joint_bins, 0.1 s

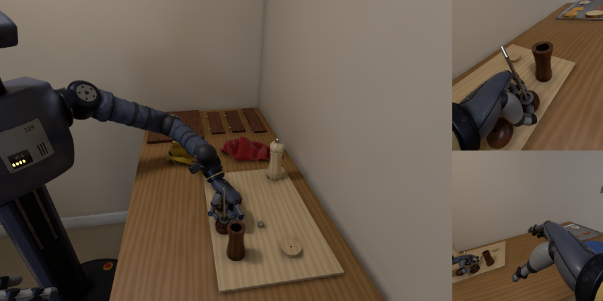R joints 39 60 -18 108 -87 44 -147, 573 -228 1171, 20 81 -56, 93 2 36, 96, tips 15 -12 123, 21 106 124, 4 106 125, -13 107 122, -28 104 102. L joints 40 50 -43 97 53 -53 49, 610 241 898, 5 -41 -91, -99 -11 -1, 23, tips 16 -21 107, 17 -72 108, 7 -45 63, -10 -43 56, -22 -41 51. Torso joints 704. Base. Camera 929 -285 1537, -43 74 -52, 86 50 -1

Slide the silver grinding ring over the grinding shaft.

128 128 128 128 128 128 128 255 128 128 128 128 128 128 128 128 128 128 128 128 128 128 128 128 128 128 128 128 128 128 80 128 128 128 128 128 128 128 129 130 128 129 130 128 128 128 128 128 128 128
